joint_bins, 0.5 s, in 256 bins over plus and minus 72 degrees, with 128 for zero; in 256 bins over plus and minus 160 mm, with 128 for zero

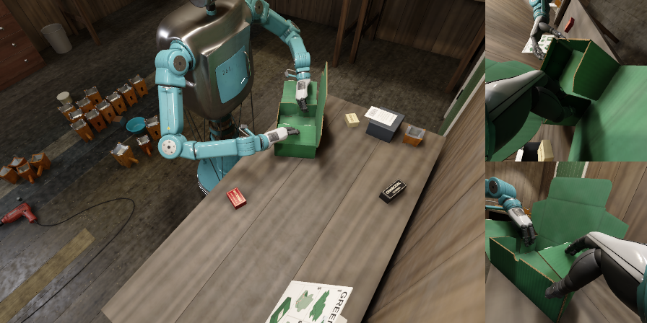R joints 26 39 -35 104 92 -42 -23, 446 -78 894, -8 63 -77, 68 60 42, 89, tips 17 -4 125, 21 97 126, 4 103 125. L joints 21 49 -39 124 45 -49 -23, 420 152 851, 35 0 -94, -36 92 -14, 0, tips 14 -37 124, 21 -49 125, 4 -49 125. Torso joints 311. Base. Camera 876 -799 1804, -43 45 -79, 79 60 -9

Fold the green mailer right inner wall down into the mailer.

146 130 114 132 107 109 138 66 129 154 123 128 107 125 128 113 127 128 128 128 128 128 128 128 1 128 128 128 128 128 128 128 128 128 128 128 128 128
